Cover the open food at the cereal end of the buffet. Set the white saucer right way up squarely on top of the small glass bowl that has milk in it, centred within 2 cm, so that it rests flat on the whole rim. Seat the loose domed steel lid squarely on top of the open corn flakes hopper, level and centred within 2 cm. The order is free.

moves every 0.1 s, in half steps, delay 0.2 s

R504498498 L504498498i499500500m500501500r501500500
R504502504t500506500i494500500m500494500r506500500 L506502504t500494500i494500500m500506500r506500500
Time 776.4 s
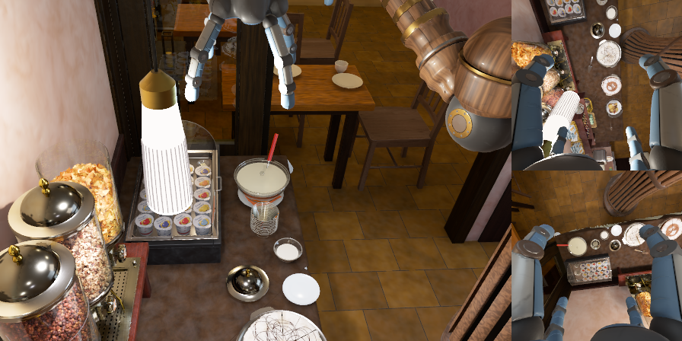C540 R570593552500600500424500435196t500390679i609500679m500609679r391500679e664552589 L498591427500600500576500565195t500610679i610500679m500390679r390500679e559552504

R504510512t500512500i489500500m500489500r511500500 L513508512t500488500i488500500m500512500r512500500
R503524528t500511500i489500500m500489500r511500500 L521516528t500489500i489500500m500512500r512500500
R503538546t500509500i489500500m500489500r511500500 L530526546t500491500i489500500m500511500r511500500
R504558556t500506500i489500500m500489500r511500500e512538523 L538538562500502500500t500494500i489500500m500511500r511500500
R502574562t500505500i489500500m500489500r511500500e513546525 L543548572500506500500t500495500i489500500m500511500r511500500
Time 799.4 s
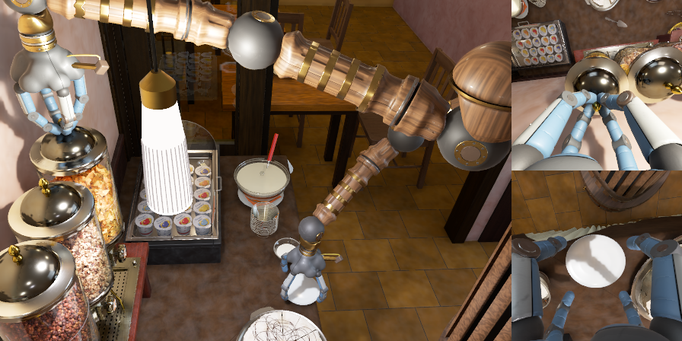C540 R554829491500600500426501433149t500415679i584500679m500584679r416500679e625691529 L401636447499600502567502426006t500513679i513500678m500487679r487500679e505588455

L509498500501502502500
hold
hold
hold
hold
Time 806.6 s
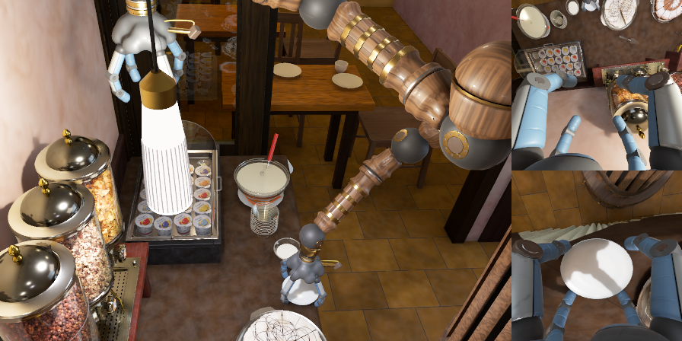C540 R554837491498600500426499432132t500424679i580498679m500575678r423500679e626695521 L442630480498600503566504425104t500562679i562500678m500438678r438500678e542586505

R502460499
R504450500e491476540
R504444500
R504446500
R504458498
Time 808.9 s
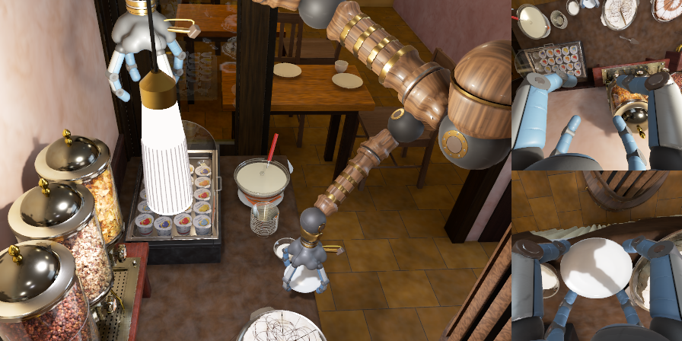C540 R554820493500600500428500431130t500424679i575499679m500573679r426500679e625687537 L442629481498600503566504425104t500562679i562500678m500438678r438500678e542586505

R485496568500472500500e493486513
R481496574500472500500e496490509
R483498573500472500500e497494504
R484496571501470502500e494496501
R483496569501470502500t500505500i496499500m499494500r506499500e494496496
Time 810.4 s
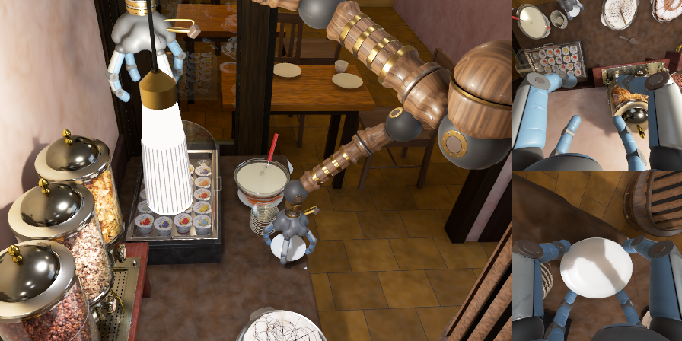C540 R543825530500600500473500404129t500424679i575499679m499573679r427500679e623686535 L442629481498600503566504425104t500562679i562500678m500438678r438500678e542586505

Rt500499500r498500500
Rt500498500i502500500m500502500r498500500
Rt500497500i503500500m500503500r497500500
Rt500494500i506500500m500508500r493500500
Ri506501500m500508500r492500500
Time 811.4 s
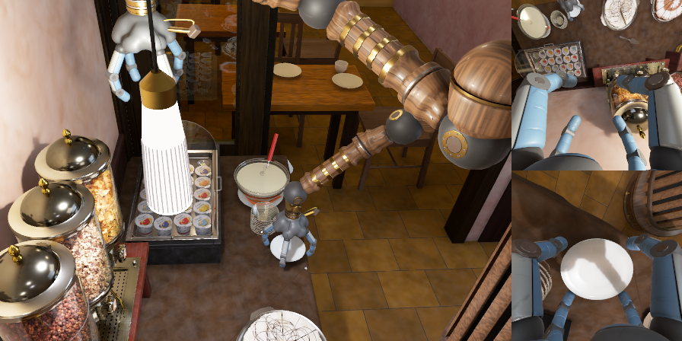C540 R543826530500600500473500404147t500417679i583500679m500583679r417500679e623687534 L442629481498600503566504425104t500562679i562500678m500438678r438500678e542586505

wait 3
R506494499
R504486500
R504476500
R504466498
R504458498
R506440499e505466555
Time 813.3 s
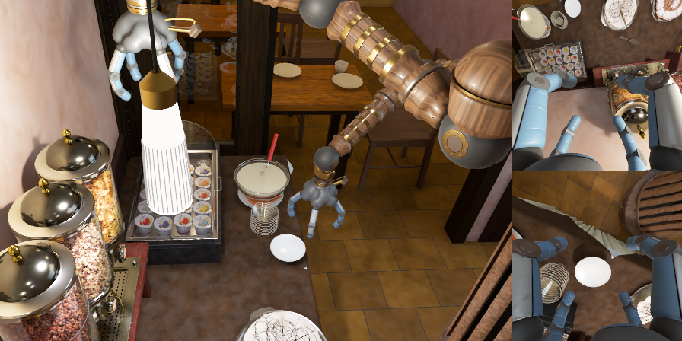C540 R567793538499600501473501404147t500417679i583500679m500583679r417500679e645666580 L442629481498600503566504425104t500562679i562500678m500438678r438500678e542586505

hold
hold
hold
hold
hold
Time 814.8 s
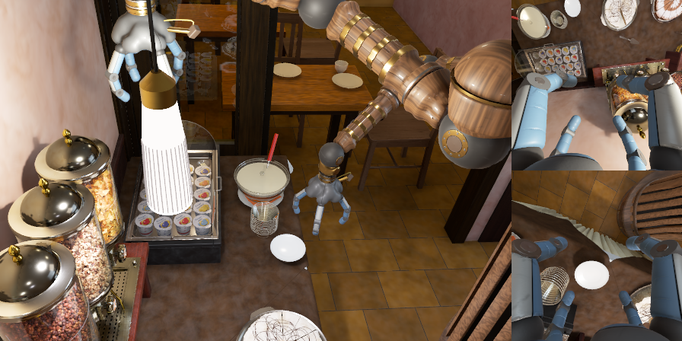C540 R570791539500600501473501404147t500417679i583500679m500583679r417500679e648664582 L442630481498600503566504425104t500562679i562500678m500438678r438500678e542586504

done
